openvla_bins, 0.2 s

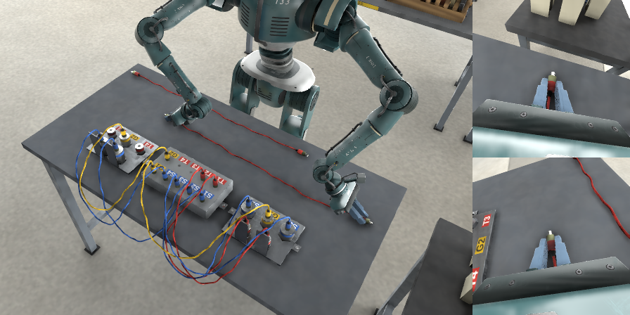R -258 -160 1548, -65 8 76, 58 -60 56, 16. L 401 191 1260, 65 72 23, -50 64 -59, 16. Base. Camera 1069, 3 -67 -74

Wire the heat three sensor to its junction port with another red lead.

129 124 122 124 132 127 0 126 123 123 130 124 129 1 128 128 128
